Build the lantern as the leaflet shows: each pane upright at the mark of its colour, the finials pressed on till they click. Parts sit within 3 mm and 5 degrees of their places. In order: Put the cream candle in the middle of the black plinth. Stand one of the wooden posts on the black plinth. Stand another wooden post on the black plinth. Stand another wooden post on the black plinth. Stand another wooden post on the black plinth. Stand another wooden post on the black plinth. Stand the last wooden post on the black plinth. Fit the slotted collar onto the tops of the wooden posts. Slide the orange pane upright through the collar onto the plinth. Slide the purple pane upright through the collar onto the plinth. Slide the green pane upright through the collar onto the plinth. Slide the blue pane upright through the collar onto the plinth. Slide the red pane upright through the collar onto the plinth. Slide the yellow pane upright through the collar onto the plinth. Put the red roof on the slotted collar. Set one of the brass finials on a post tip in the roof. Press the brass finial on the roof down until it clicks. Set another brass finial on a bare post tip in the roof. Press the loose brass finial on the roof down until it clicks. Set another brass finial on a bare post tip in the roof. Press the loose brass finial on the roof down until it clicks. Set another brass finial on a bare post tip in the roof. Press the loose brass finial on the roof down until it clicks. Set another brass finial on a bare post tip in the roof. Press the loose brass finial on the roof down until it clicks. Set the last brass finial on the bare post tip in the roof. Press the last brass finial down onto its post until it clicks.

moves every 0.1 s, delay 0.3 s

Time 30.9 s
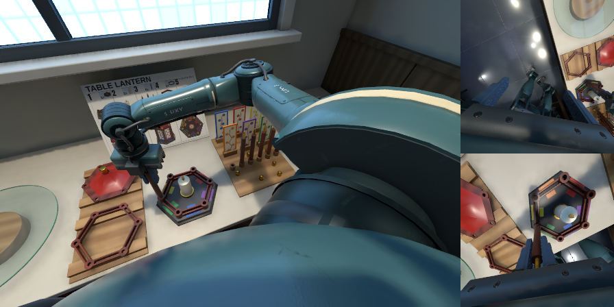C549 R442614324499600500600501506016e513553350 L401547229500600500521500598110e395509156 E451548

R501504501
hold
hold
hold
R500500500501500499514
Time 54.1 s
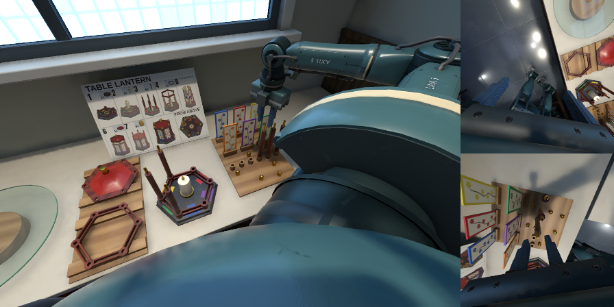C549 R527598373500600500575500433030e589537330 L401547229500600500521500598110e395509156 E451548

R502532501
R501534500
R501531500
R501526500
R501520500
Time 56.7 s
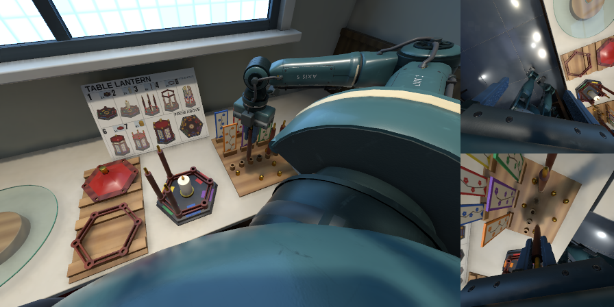C549 R510604355499600501587501451016e583538336 L401547229500600500521500598110e395509156 E451548

R460493458500485500500e460503525
R460493459500486500500e455505523
R462494460499488500500e449506520
R465500463499489500500e452506517
R472508470500491500500e459507512
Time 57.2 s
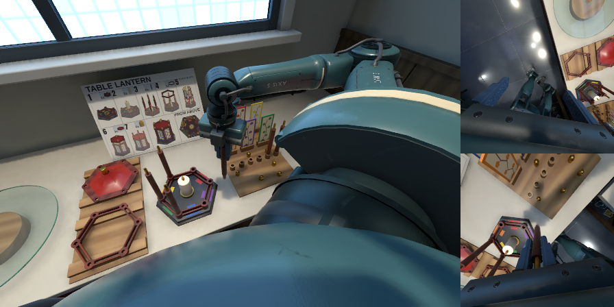C549 R490600333500600501597501475016e564542348 L401547229500600500521500598110e395509156 E451548

R481516480500494500500e470509506
R492520491
R499517498499499501500
R501509500
hold
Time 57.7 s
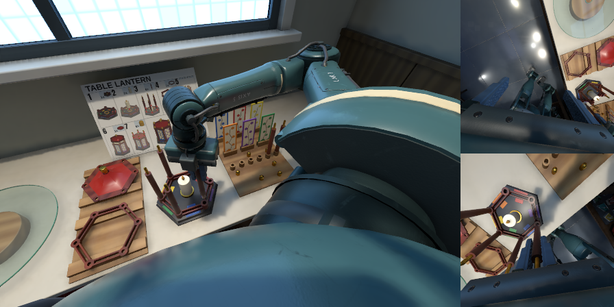C549 R478605320500600501599500489016e545546353 L401547229500600500521500598110e395509156 E451548

hold
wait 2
R500501501
R500503501
R500505500
R500506500
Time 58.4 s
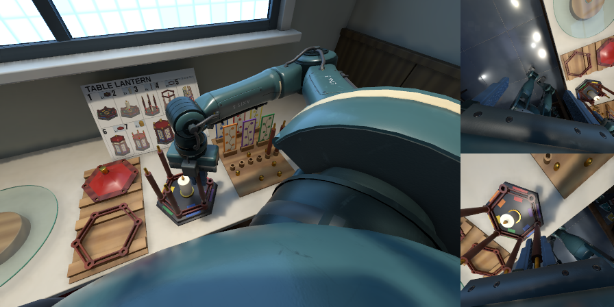C549 R478608320499600500599501489016e546547353 L401547229500600500521500598110e395509156 E451548

R500506500501500500500
R500505500
R500505500
R500500500
hold
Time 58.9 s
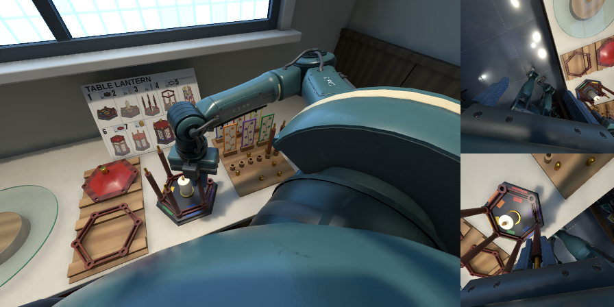C549 R478610320499600501599501489016e546548353 L401547229500600500521500598110e395509156 E451548

hold
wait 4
R500499500
R500498500
R500497500499500500500
hold
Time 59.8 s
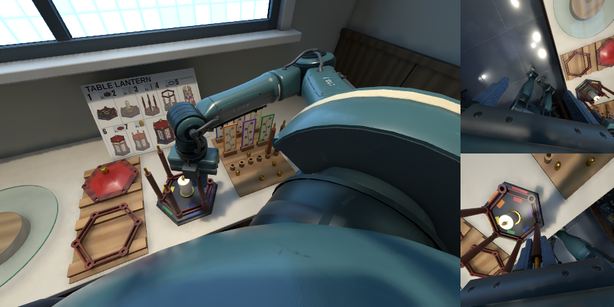C549 R478610320499600501599501489016e546548353 L401547229500600500521500598110e395509156 E451548

R501501500
R501504500
R501506499
R500506500
R500506500
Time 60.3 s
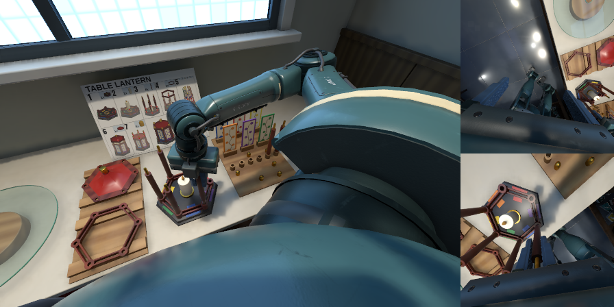C549 R478610320499600500599501489016e546548353 L401547229500600500521500598110e395509156 E451548

R500506500
R500506500
R501506500
R501506500
R501506500
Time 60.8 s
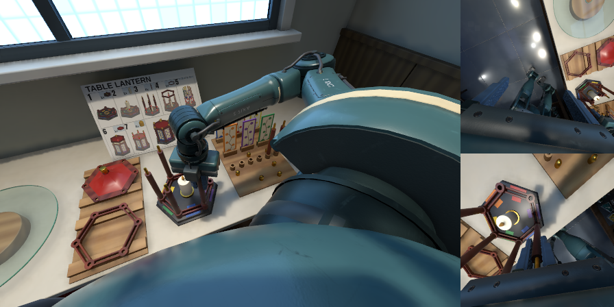C549 R478613320499600500599501489016e546549353 L401547229500600500521500598110e395509156 E451548

R501506500
R500505500
hold
R500500500500500500500
hold
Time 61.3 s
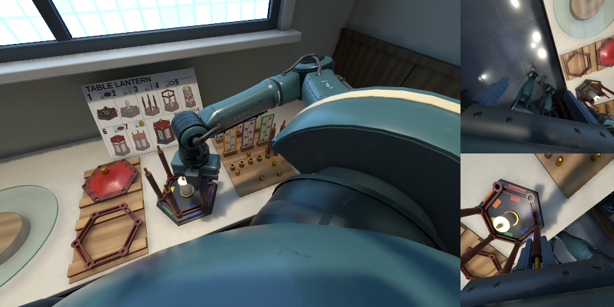C549 R478616320499600500599501489016e546551352 L401547229500600500521500598110e395509156 E451548

hold
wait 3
R500500500500500500514
hold
hold
hold
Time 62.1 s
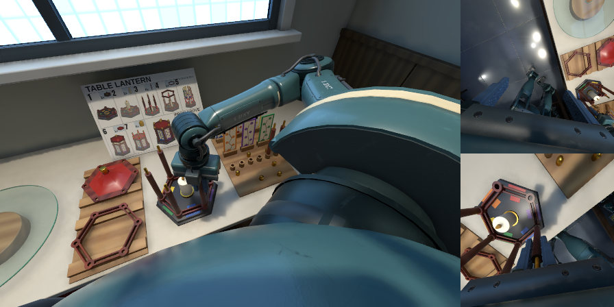C549 R478616320499600500599501489016e546551352 L401547229500600500521500598110e395510156 E451548

R500498500
R500488500
R500476500
R500464501500501499500
R501457504500502499500
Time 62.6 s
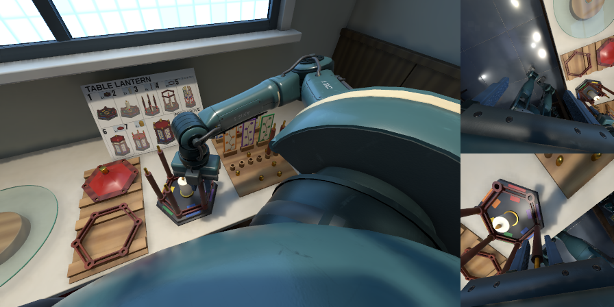C549 R478615320499600500599501489030e546550352 L401547229500600500521500598110e395509156 E451548

R510460517500505500500
R520470532500509500500
R527484543500511500500
R530494547500511500500
R534501547500512499500
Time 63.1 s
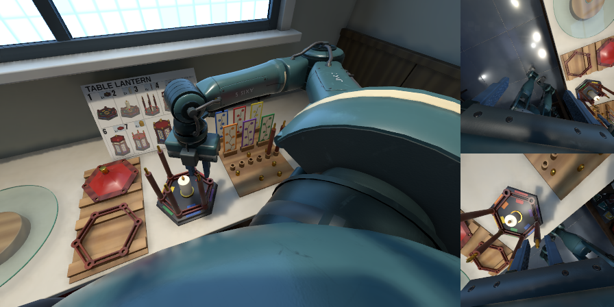C549 R481597325499600500599501484030e555543351 L401547229500600500521500598110e395510156 E451548

R536503545500513500500
R539504542500513500500
R542504539501513499500
R544504537501513499500
R545504535501512500500
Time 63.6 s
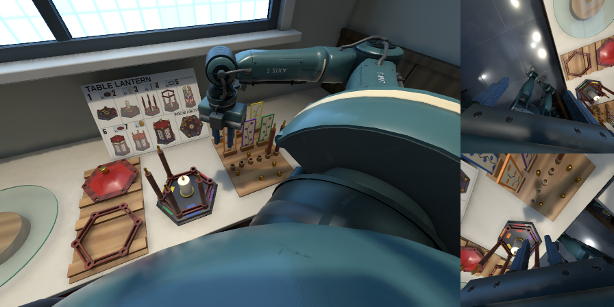C549 R498595348499600499593501462030e576540342 L401547229500600500521500598110e395510156 E451548

R546503533501512500500
R545503530500511500500e519498482
R540503525500509499500e516499485
R535502521501508499500e511501489
R528502517501506500500e508499491
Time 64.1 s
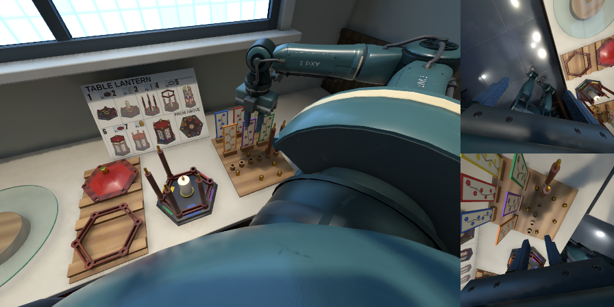C549 R521597368499600500582501442030e589537331 L401547229500600500521500598110e395510156 E451548

R521502513500504500500
R511501507
hold
hold
hold
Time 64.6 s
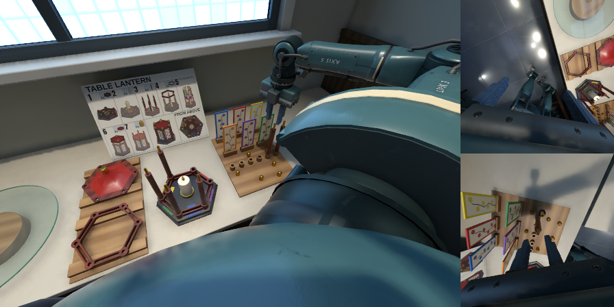C549 R536598377499600500575501434030e593537327 L401547229500600500521500598110e395510156 E451548

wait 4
R501510499
R502520500
R502530500500501500500
R501534500
R501533500
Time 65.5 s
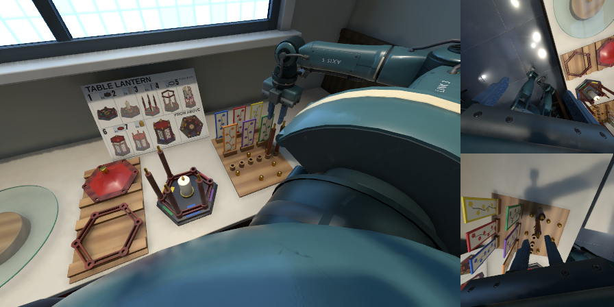C549 R536601377499600500575500434030e593537327 L401547229500600500521500598110e395510156 E451548

R501529500
R500523500
R500516500
R501508500
hold
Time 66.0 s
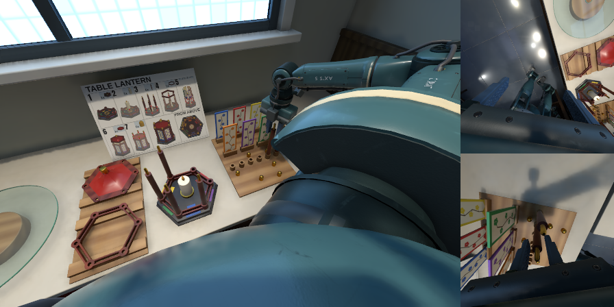C549 R536617377499600500574500433030e590537330 L401547229500600500521500598110e395510156 E451548

R500500500
hold
R500500500500499500470
hold
hold
hold
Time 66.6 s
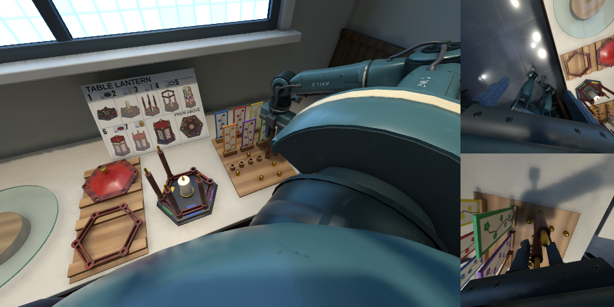C549 R536620377499600500574501433030e590537330 L401547229500600500521500598110e395510156 E451548

hold
hold
R500498500
R500489500
R498479499
R490472497500499500500
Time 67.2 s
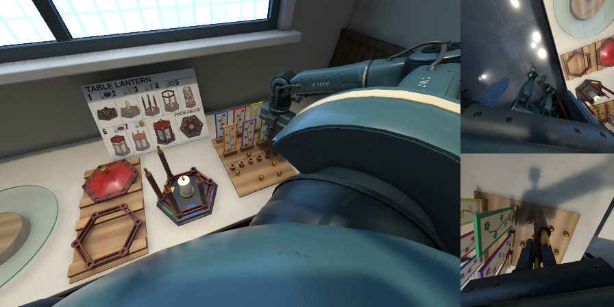C549 R536620377499600500575501434016e590537330 L401547229500600500521500598110e395510156 E451548

R479471494500497500500
R465478490500494500500
R455486486500493500500
R450491485500492500500
R449493485500492500500
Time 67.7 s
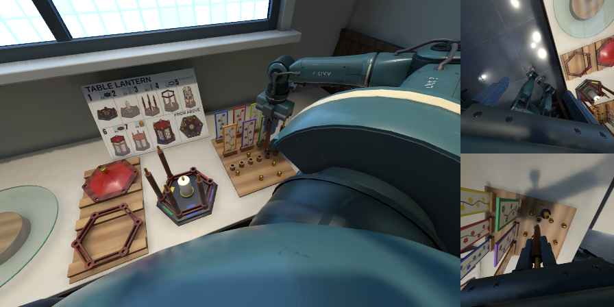C549 R528608375499600501578501437016e589537331 L401547229500600500521500598110e395510156 E451548

R449493485500491500500
R449493484500491500500
R449493484500491500500
R449494484499491500500e461504521
R449494484500491501500e458501519
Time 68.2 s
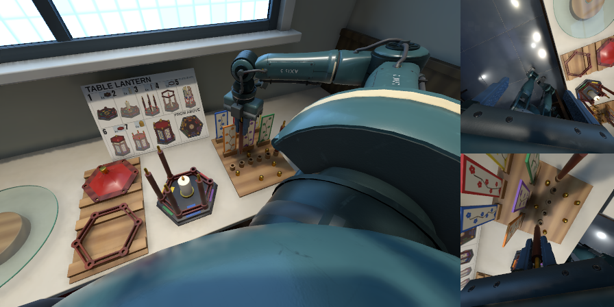C549 R502603366500600501587501450016e574541343 L401547229500600500521500598110e395510156 E451548

R449494484500491501500
R451495485500492500500
R454498486500493500500
R462506488500494500500
R472513491500496501500
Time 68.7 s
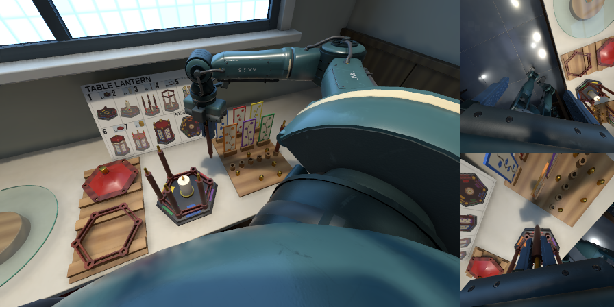C549 R476600357500600501594500465016e551543352 L401547229500600500521500598110e395509156 E451548

R486518495500498501500
R496519499
R500512500
hold
hold
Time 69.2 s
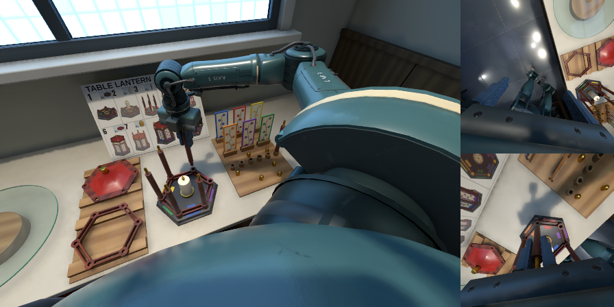C549 R463606353499600500596501470016e539546354 L401547229500600500521500598110e395509156 E451548

R500500500
R500501500
R501503500
R501504500
R501505500
R500506500
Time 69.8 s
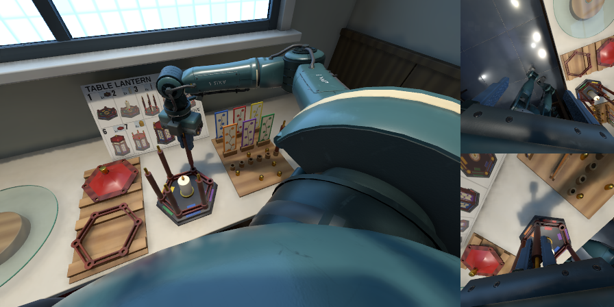C549 R463608353499600501596501470016e539547354 L401547229500600500521500598110e395509156 E451548

R500506500
R500506500
R500506500
R500506500
R500505500
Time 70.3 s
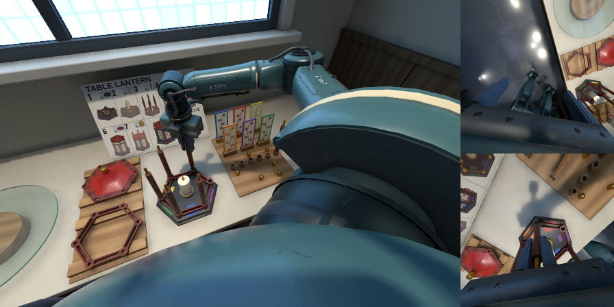C549 R464611353499600500596501470016e539548354 L401547229500600500521500598110e395510156 E451548

R501505500
R501505501
R501505501
R500506500
R500506500501500499500
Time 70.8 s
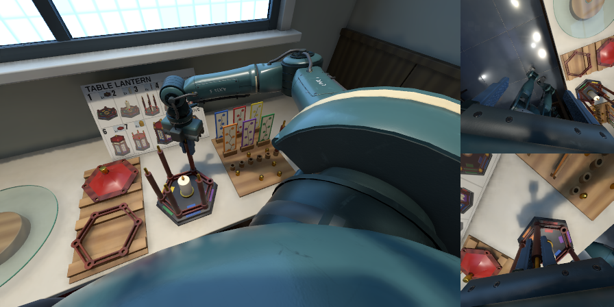C549 R464614353499600500596501471016e539549354 L401547229500600500521500598110e395509156 E451548

R500505500
R501503500
hold
hold
R501501501500500500514
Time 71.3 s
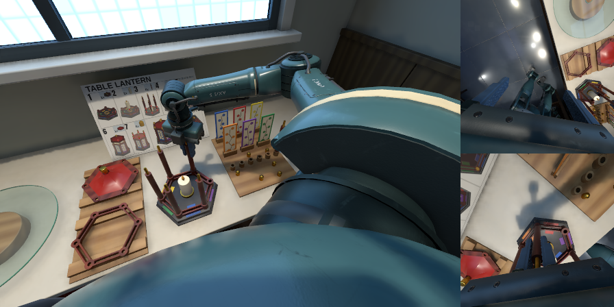C549 R464616353499600501596501470016e539550354 L401547229500600500521500598110e395509156 E451548

hold
hold
hold
R499494500
R499484500
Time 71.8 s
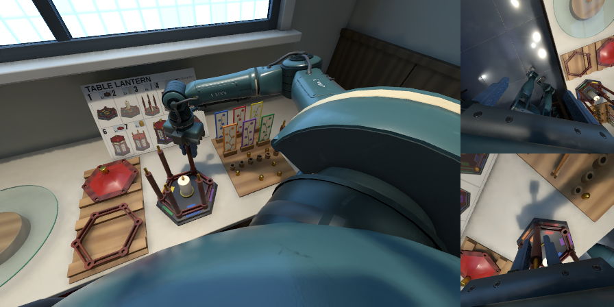C549 R464616353499600501596501470030e539550353 L401547229500600500521500598110e395510156 E451548

R499471500e502488501
R500462500e500482502
R506458502500502500500e507482501
R519459506500504500500
R533466511499506500500
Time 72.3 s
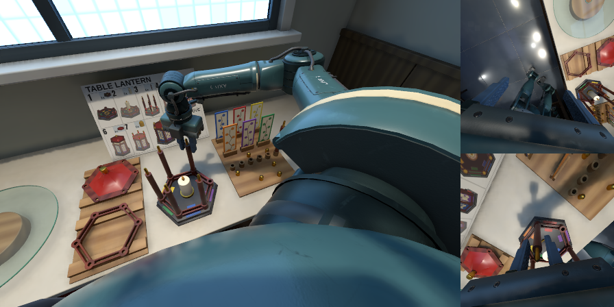C549 R464605354499600501596501470030e540545354 L401547229500600500521500598110e395509156 E451548

R544479514499507500500
R548489516500507500500
R551497516500507499500
R551501516499507499500
R551503516499508500500
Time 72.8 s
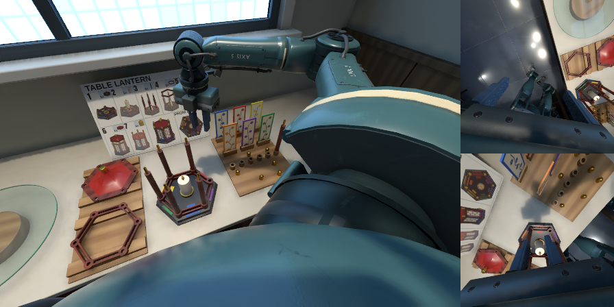C549 R481590360499600501592502461030e557539351 L401546229500600500521500598110e395509156 E451548

R551505517500508500500
R552506517500508499500
R552507517500508499500
R551507516500508500500
R550507516500507500500
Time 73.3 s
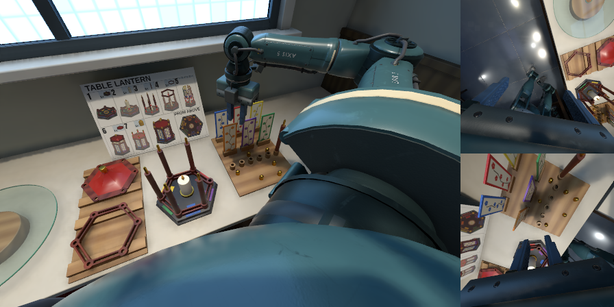C549 R508592369499600500585501448030e579539340 L401546229500600500521500598110e395509156 E451548

R549506516500507499500
R545506514501506499500
R539506512501505500500
R532504510500504500500
R525503508500503500500
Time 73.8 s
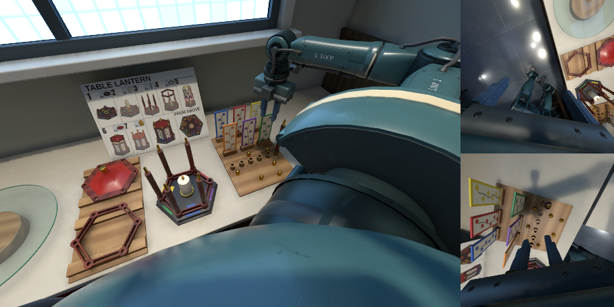C549 R534596377499600500578501437030e592537328 L401546229500600500521500598110e395509156 E451548

R516502506
hold
R501500500
hold
R500500500
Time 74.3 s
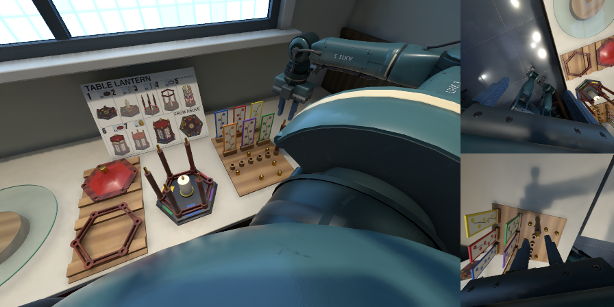C549 R545597381499600500575501434030e595536324 L401546229500600500521500598110e395509156 E451548

R501505500500501499500
R501514501
R501525501
R501533500
R501534500
R501531500
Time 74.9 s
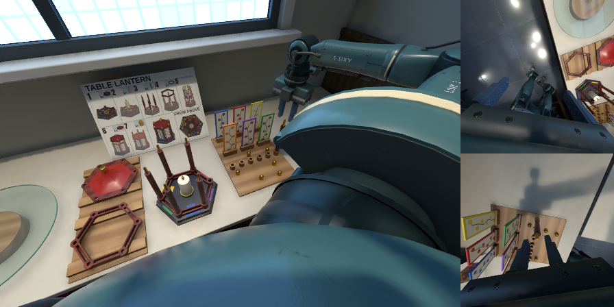C549 R545601381500600500574501433030e594536325 L401546229500600500521500598110e395509156 E451548

R500526500
R500520500
R500512500
hold
hold
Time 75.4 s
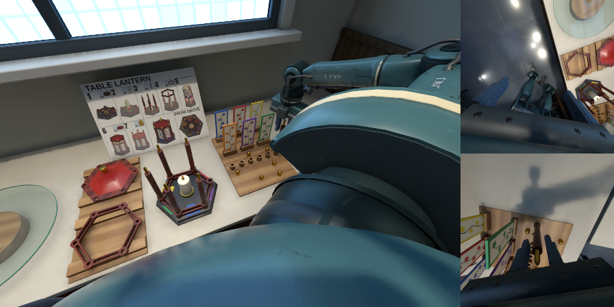C549 R545617381500600500574500433030e592536328 L401546229500600500521500598110e395509156 E451548

R500500500
hold
R500500500500500500470
hold
hold
hold
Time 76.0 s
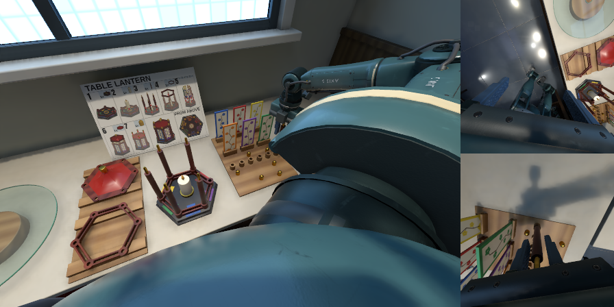C549 R545619381499600500574501433030e592536328 L401546229500600500521500598110e395509156 E451548

hold
hold
R500494500
R500484500e505502496
R495475497500499500500e505502494
R487471492500497500500e503501496
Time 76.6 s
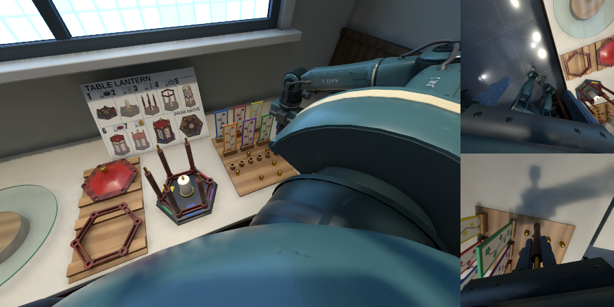C549 R545619381499600500574501433016e592536328 L401546229500600500521500598110e395509156 E451548

R475474486499495500500
R464481479499494500500
R456489475500493500500
R454493473500492500500
R454493472500491500500
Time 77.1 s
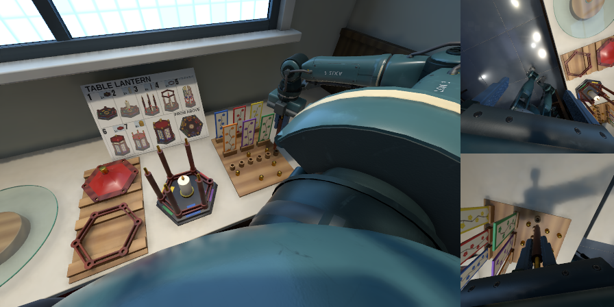C549 R538607377500600500578500437016e593537327 L401547229500600500521500598110e395509156 E451548

R454493473500491500500
R454494473500491501500
R454494472499491501500
R454494472499491500500
R454493473500491500500
